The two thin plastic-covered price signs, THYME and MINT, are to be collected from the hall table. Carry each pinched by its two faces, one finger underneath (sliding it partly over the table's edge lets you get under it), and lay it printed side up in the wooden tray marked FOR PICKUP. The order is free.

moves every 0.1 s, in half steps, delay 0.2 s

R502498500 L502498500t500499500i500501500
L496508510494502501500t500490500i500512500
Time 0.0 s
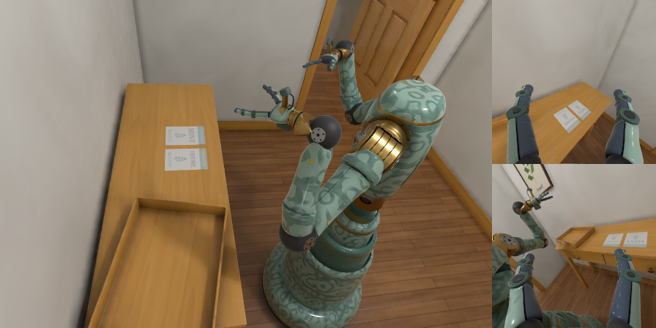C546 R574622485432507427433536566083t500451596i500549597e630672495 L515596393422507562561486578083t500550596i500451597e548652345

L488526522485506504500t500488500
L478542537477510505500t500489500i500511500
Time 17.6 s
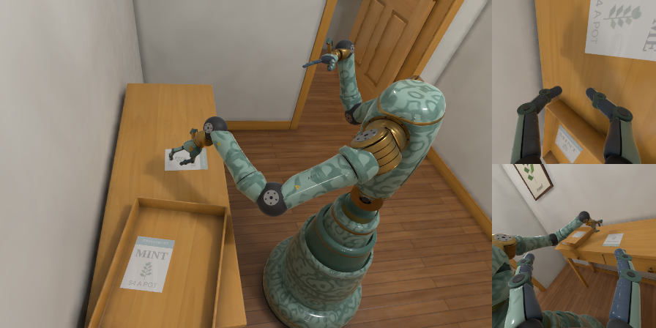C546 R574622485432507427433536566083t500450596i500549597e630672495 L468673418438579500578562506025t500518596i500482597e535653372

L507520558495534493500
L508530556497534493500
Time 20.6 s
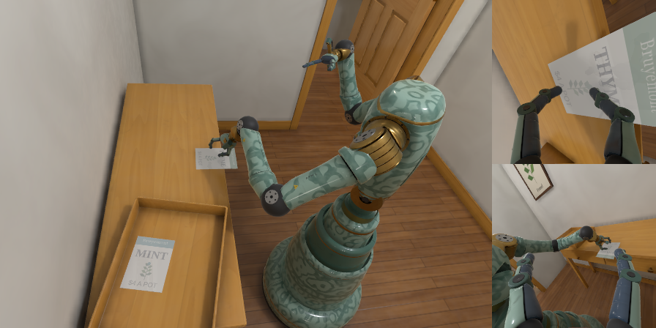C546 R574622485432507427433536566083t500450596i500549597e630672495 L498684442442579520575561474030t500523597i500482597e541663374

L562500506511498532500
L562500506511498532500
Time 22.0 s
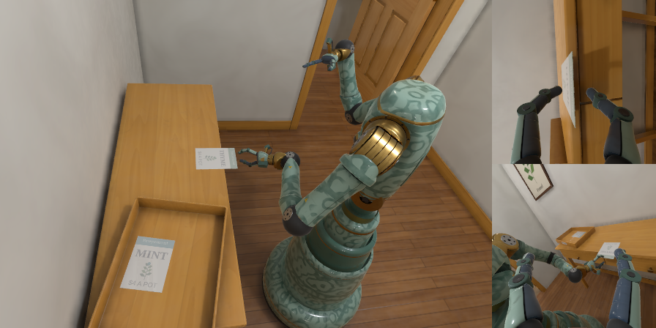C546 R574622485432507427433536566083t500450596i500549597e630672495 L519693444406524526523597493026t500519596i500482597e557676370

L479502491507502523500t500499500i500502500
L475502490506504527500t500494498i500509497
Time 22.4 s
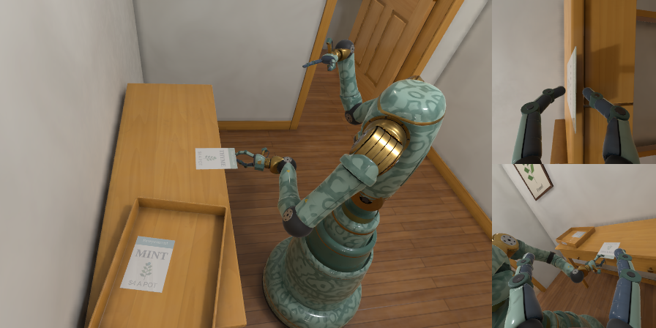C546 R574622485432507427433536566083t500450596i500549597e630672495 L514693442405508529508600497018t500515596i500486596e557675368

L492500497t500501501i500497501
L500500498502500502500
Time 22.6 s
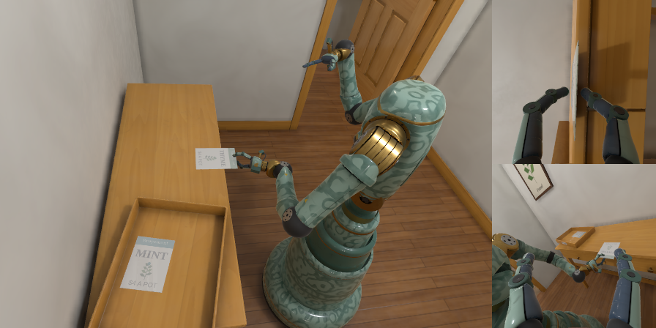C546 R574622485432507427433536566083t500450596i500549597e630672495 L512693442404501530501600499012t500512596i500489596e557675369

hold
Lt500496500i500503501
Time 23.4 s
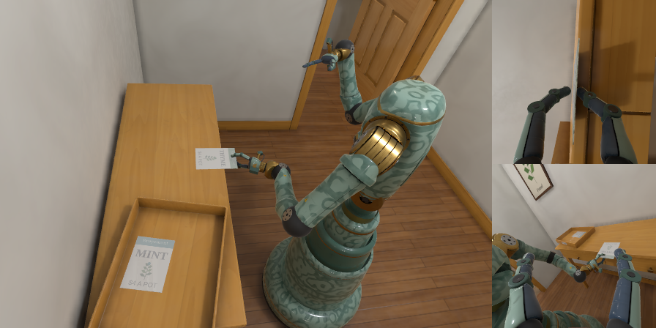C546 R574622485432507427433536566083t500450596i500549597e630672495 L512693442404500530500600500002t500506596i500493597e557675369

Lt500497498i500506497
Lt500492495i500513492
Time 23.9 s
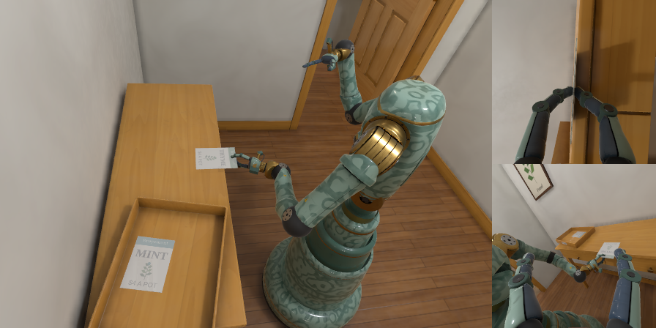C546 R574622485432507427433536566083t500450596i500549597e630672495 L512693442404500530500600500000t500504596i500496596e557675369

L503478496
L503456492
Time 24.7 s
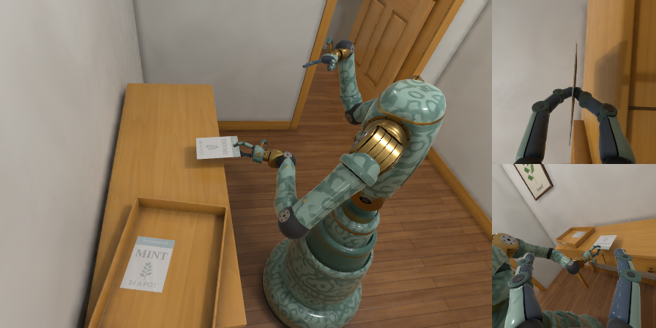C546 R574622485432507427433536566083t500450596i500549597e630672495 L513675439405500530500600500000t500503596i500496596e552670364

hold
hold
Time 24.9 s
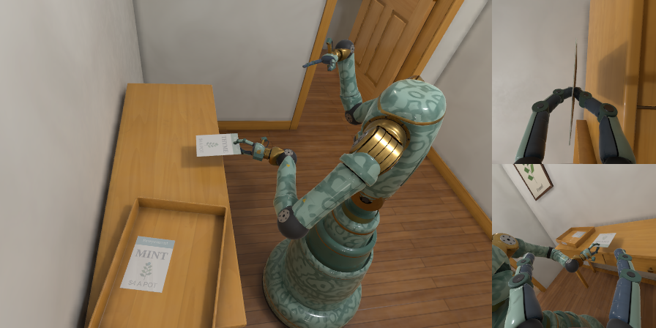C546 R574622485432507427433536566083t500450596i500549597e630672495 L512674439404500530500600500000t500503596i500496596e552670364

L496492475500490500500
L490486448502480500500
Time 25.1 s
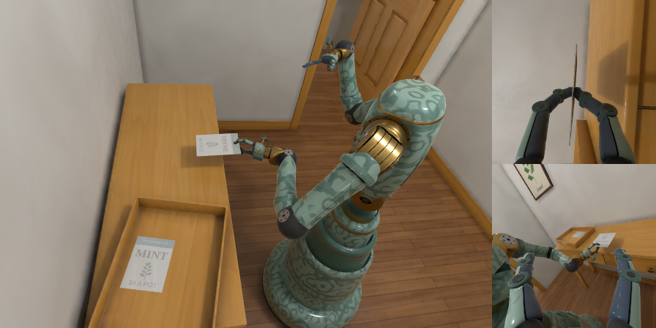C546 R574622485432507427433536566083t500450596i500549597e630672495 L512674439404500530500600500000t500503596i500496596e552670364

L485482427502470498500
L481478414502464498500
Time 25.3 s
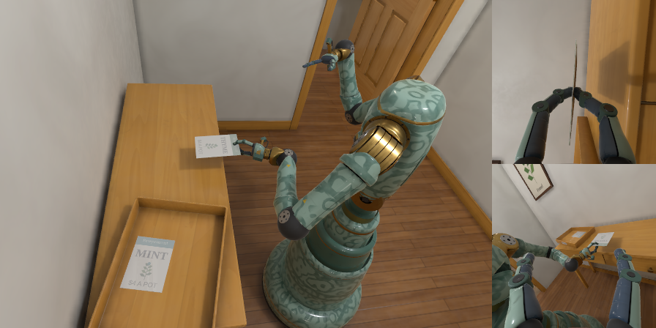C546 R574622485432507427433536566083t500450596i500549597e630672495 L511672434403500523500600500000t500503596i500496596e552669361

L478476408502462498500e495476465
L478478408502462498500e493472465
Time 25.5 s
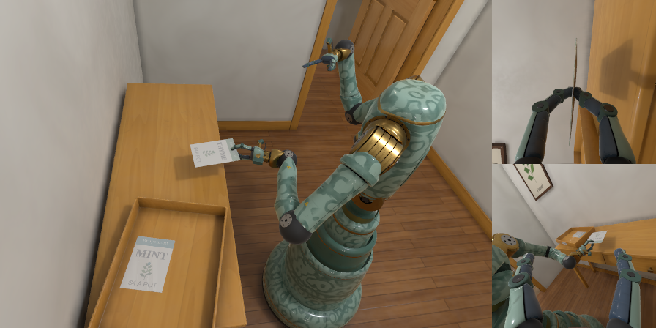C546 R574622485432507427433536566083t500450596i500549597e630672495 L509670425400501509501600501000t500503596i500496596e553667357

L480484408505462497500e497474467
L480490408507462495500
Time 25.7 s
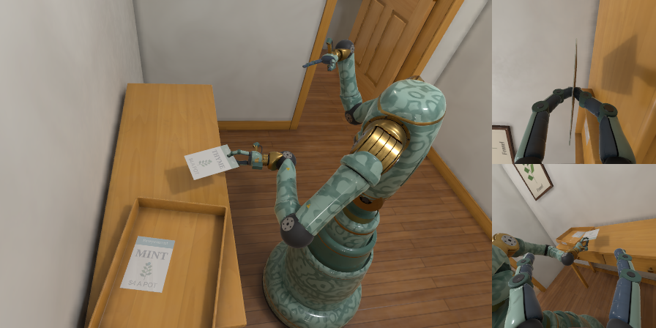C546 R574622485432507427433536566083t500450596i500549597e630672495 L506668414400502495501600502000t500503596i500496596e552664353

L478494408507462495500
L478496408507462495500
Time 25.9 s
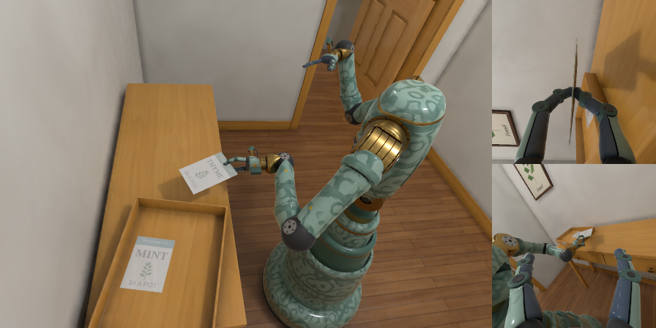C546 R574622485432507427433536566083t500450596i500549597e630672495 L504667404402504481503600505000t500503596i500496596e552661349

L480498410507462495500
L480500410507462495500e500468474
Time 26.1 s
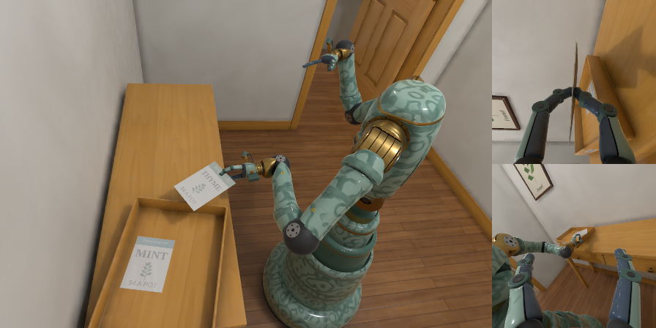C546 R574622485432507427433536566083t500450596i500549597e630672495 L501667394406506468504600508000t500503596i500496596e552658346

L478498409507462495500e498464473
L478498408507462495500
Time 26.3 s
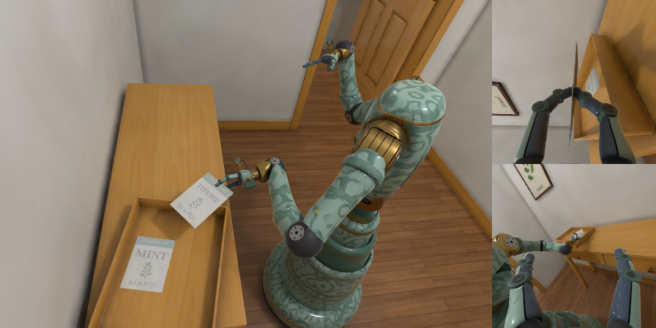C546 R574622485432507427433536566083t500450596i500549597e630672495 L499667384411509455504599511000t500503596i500496596e553654342

L480498408507462495500
L480498410509462495500
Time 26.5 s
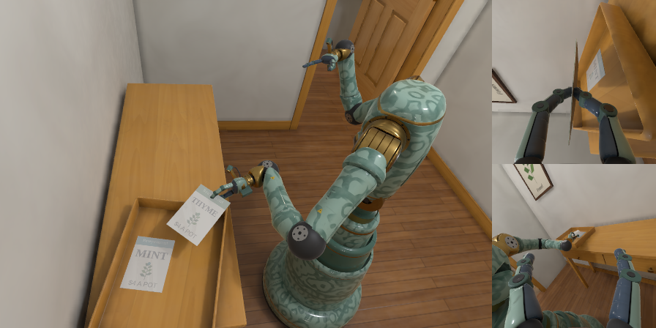C546 R573622485432507427433536566083t500450596i500549597e630672495 L496667373419512443504599515000t500503596i500496596e553651340

L478500409509464495500
L478500409507464495500e500474486
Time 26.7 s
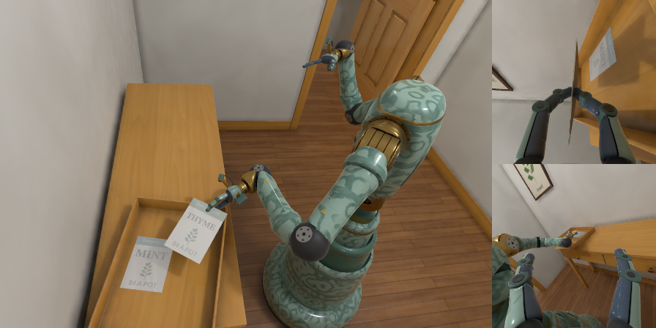C546 R573622485432507427433536566083t500450596i500549597e630672495 L494667363428515432504598518000t500503596i500496596e553647337

L478502409509464493500
L479510412515466494500
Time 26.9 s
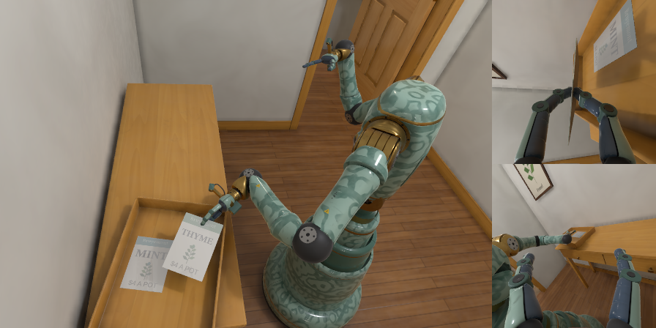C546 R573622484432507427433536566083t500450596i500549597e630672495 L492667353438519424503598521000t500503596i500496596e553644336

L485528425523478495500
L491542444531488495500
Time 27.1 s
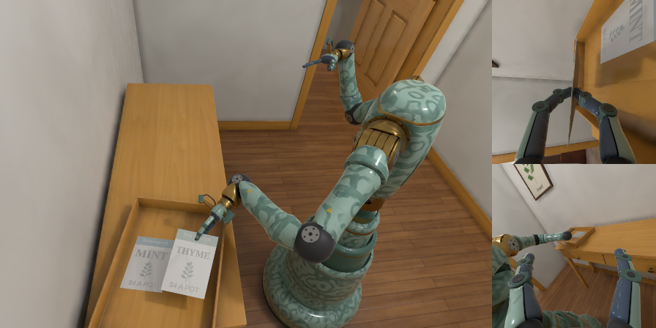C546 R573622484432507427433536566083t500450596i500549597e630672495 L489670341451526417502596529000t500503596i500496596e554643335

L494546471537494496500
L499542492537498498500
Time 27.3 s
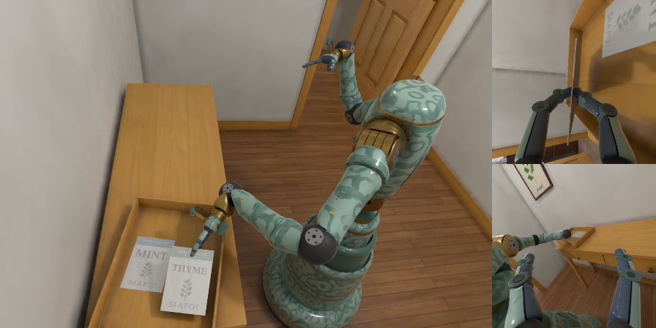C546 R573622484432507427433536566083t500450596i500549597e630672495 L488674337454535418502592538000t500503596i500496596e556644333

L501538504537502498500e514516498
L503534509537502498500e512514498
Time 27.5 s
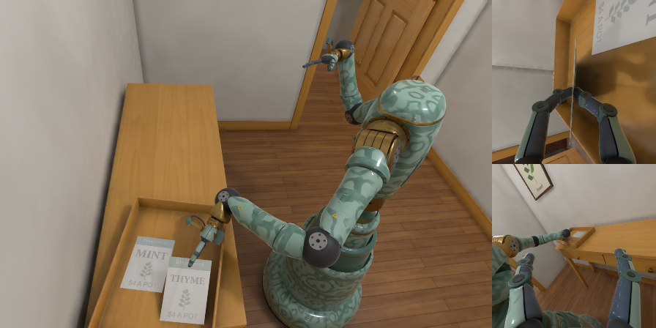C546 R573622484432507427433536566083t500450596i500549597e630672495 L487679336455546424503586551000t500503596i500496596e558646333

L505528509533500499500
L503520509524500500500t500490494i500514492
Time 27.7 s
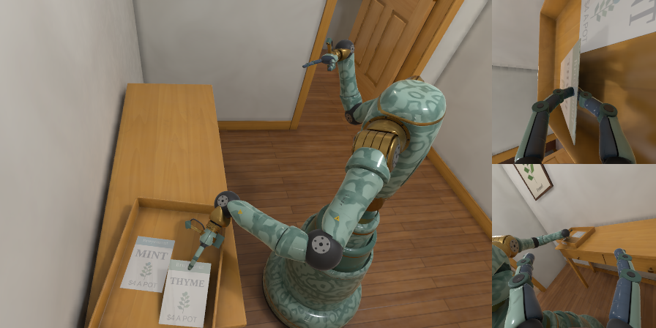C546 R573622484432507427433536566083t500450596i500549597e630672495 L487683337455557431504578562000t500504596i500496596e559648333

L503510505512500500500t500496498i500505498
Lt500500499i500500499
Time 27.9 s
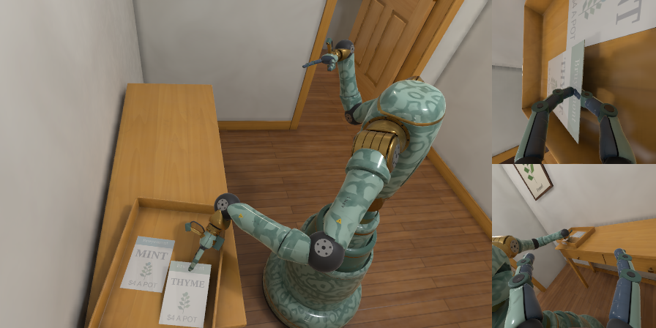C546 R573622484432507427433536566083t500450596i500549597e630672495 L487686338455563437504572569000t500505597i500495596e561649333

Lt500501499i500498500
Lt500503499i500495500
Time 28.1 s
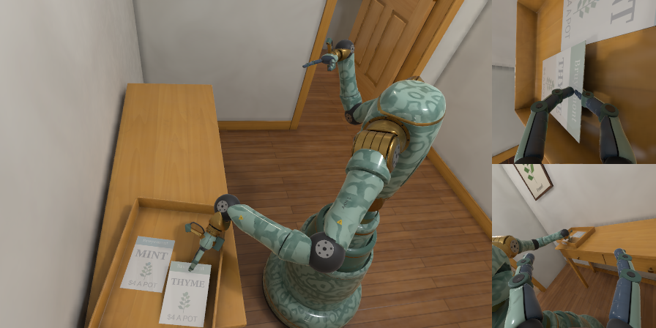C546 R573622484432507427433536566083t500450596i500549597e630672495 L487686338455564438504571570001t500507597i500495596e561650333

L502498500t500509499i500490500
Lt500509500i500490501
Lt500506500i500494500
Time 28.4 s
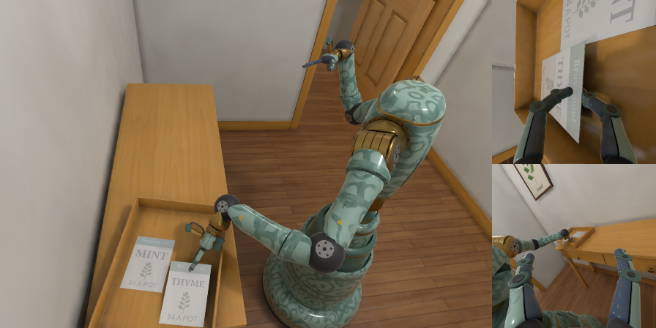C546 R573622484432507427433536566083t500450596i500549597e630672495 L487686338455564438504571570005t500508596i500492596e561650333

Li500498501
hold
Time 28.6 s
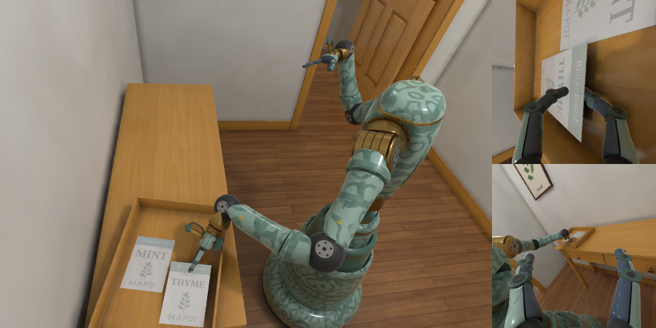C546 R573622484432507427433536566083t500450596i500549597e630672495 L487686338455564438504571570018t500515596i500486596e561650333

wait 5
L504496501
hold
hold
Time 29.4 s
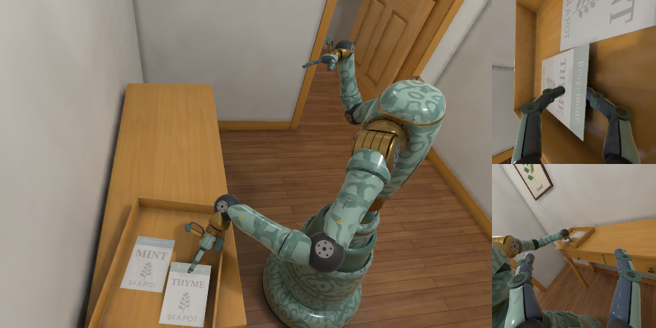C546 R573622484432507427433536566083t500450596i500549597e630672495 L487686338455564438504571570019t500515596i500485597e561650333

hold
L508498513502500500500
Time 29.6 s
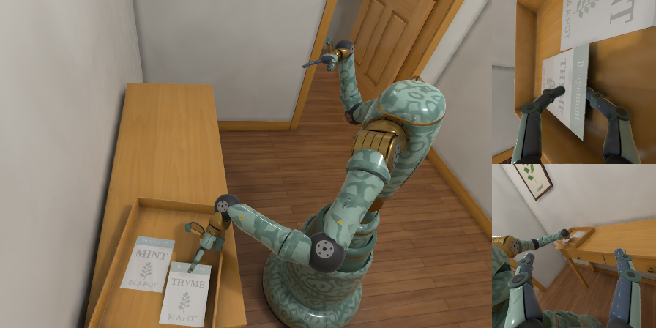C546 R573622484432507427433536566083t500450596i500549597e630672495 L487686338455564438504571570019t500515596i500485597e561650333

L514492525504500499500t500503501i500496500
L515476523504500499500
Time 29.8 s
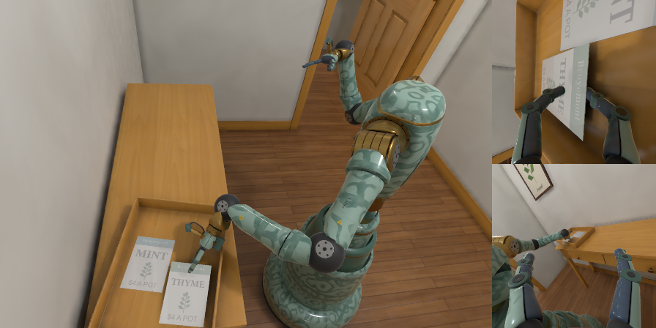C546 R573622484432507427433536566083t500450596i500549597e630672495 L488686339455565438504571571019t500515596i500485597e561650333

L510458514504500501500t500505500i500494499
L508434501504500501500t500516500i500484500
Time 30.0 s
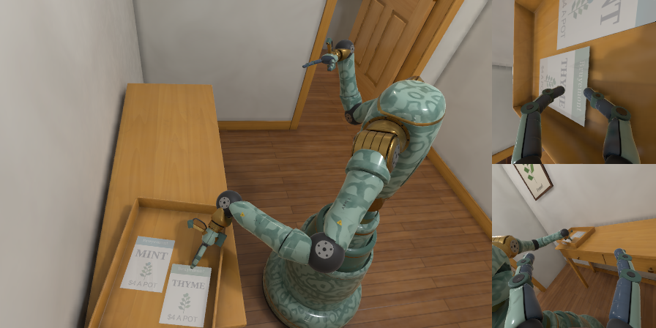C546 R573622484432507427433536566083t500450596i500549597e630672495 L489684342456566439505569572023t500517597i500483597e561650333

L510414487504500501500
L516414464504500501500
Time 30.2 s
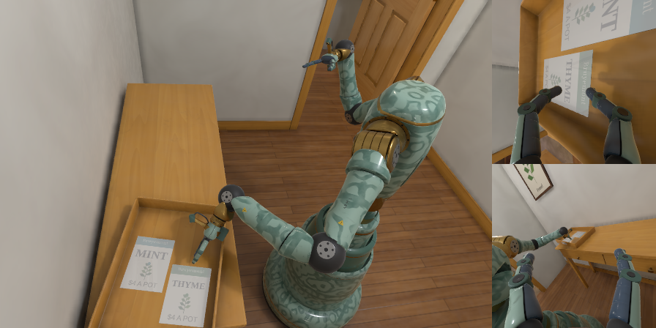C546 R573622484432507427433536566083t500450596i500549597e630672495 L490678342456567440504568573032t500522597i500479597e561649332

L522426447
L522442447e526496486
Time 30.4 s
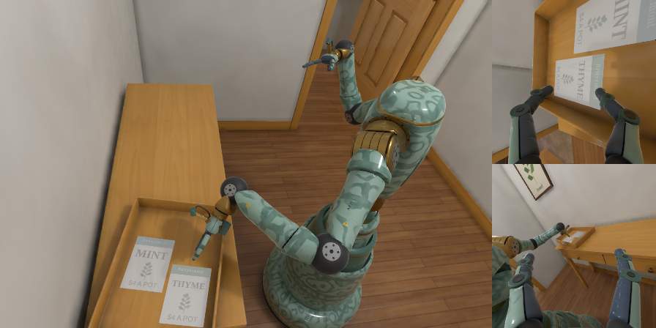C546 R573622485432507427433536566083t500450596i500549597e630672495 L491668339455568441504567574052t500532597i500469597e563648330

L517460458
L510478477
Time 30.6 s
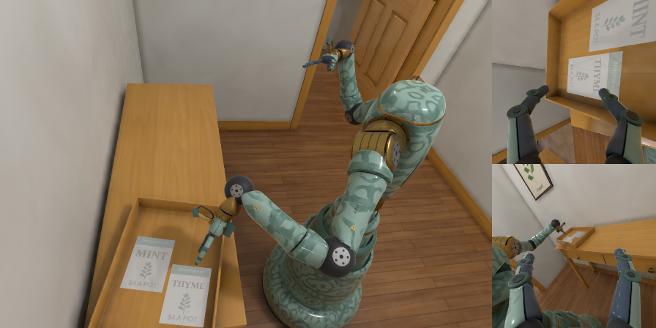C546 R574622484432507427433536566083t500450596i500549597e630672495 L493662333455568442504567574055t500533597i500468597e567648329

L505492493
hold
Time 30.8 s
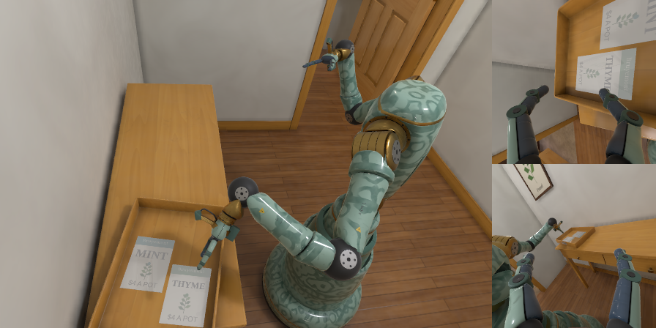C546 R574622484432507427433536566083t500450596i500549597e630672495 L494660330455568442504567574055t500533597i500467597e568648328

hold
hold
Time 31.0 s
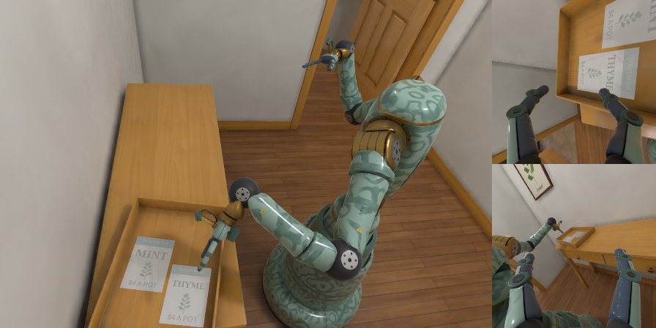C546 R573622484432507427433536566083t500450596i500549597e630672495 L494659330455568441504567574055t500533597i500467597e568648328

hold
hold
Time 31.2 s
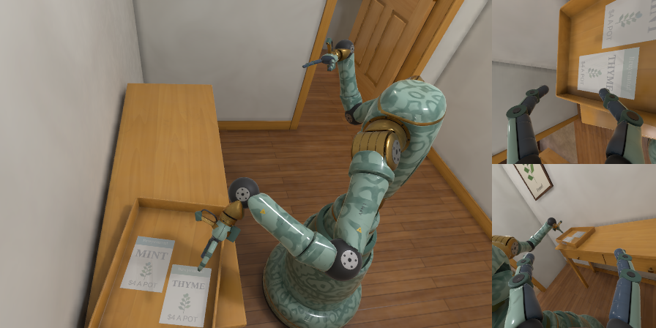C546 R573622484432507427433536566083t500450596i500549597e630672495 L494659330456568441504567574055t500533597i500467597e568648328

hold
hold
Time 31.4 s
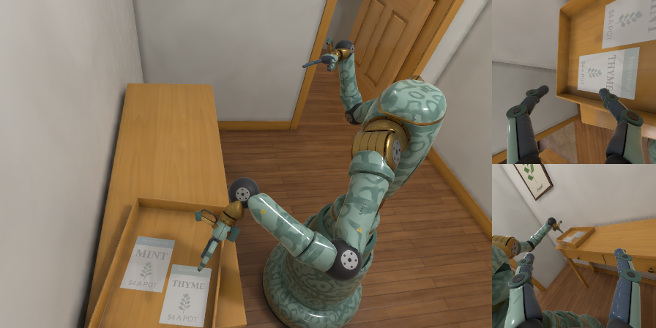C546 R573622484432507427433536566083t500450596i500549597e630672495 L494660330456568441504567574055t500533597i500467597e568648328

hold
hold
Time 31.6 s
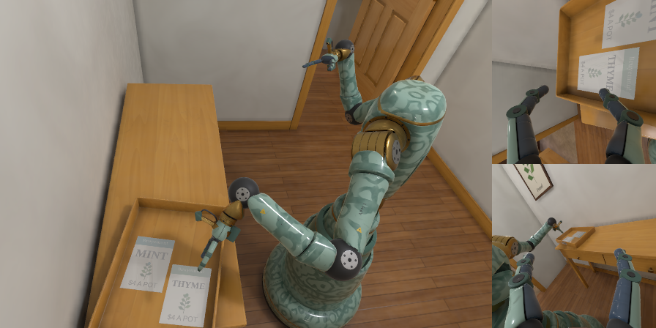C546 R573622484432507427433536566083t500450596i500549597e630672495 L494660330456568441504567574055t500533597i500467597e568648328

done
